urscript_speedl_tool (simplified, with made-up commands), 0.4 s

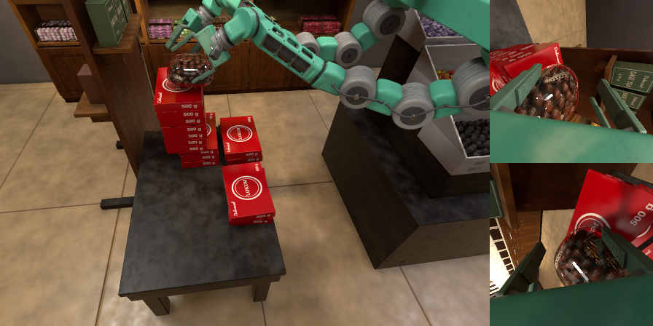R -225 461 969, -64 70 -31, 45 67 59, 104. L -181 442 836, -83 55 -1, -53 -79 31, 104. Base. Camera 940, 2 74 67, 100 -3 0

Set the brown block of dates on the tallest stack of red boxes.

right: speedl(in_tool([0.000, 0.000, 0.000, 0.00, 0.00, 0.00]), a=5)
right: rq_move(0)
left: speedl(in_tool([0.000, 0.000, 0.000, 0.00, 0.00, 0.00]), a=5)
left: rq_move(0)
set_base([0.008, -0.002, -0.091])
